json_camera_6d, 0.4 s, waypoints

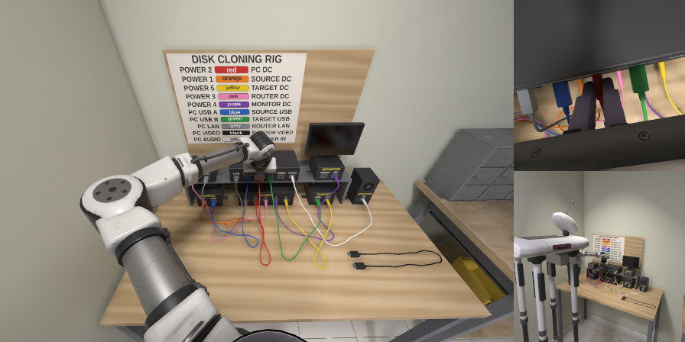R 9 29 756, -1 47 88, 100 -1 2, 10. Base. Camera 672, 0 -79 -61
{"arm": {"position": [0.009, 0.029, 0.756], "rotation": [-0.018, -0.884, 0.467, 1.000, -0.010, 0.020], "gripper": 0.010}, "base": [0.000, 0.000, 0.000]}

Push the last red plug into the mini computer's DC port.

{"arm": {"position": [0.009, 0.029, 0.756], "rotation": [-0.018, -0.889, 0.458, 1.000, -0.011, 0.018], "gripper": 0.023}, "base": [0.000, 0.000, 0.000]}
